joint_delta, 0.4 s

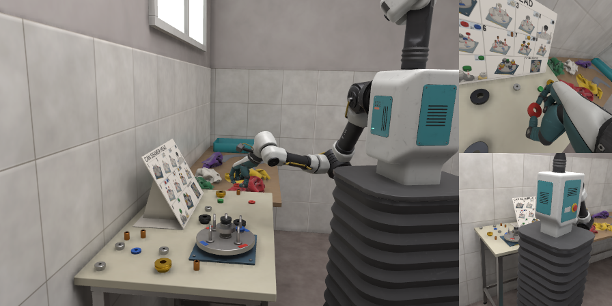R joints -9 37 119 2 -89 80, 381 -435 971, 14 7 -99, 44 -90 0, 15, tips 17 26 106, 17 67 108, 6 45 65, -10 41 58, -22 41 52. Torso joints 451. Base. Camera 635 872 1379, -16 -97 -20, -99 16 2

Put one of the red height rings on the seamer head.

R594350508520538149485t500503499i501495498m500500500r500500500l500500500 B500500500
